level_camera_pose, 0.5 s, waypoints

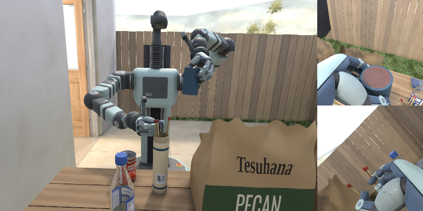R 13 194 568, 87 -12 -48, -49 -7 -87, 8, tips 15 25 91, 15 54 91, 5 37 61, -8 34 54. L 110 47 636, -59 61 -53, -67 0 74, 45, tips 13 -8 105, 18 -66 105, 3 -66 105, -11 -62 102. Camera 408, 1 23 97, 100 -2 0
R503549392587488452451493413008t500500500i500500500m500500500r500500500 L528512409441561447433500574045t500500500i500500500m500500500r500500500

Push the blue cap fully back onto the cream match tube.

R489551403587488452451493413009t500499500m500500501r500500501 L527512409441561447433500574030t502463490i499521495m501513496r500505499
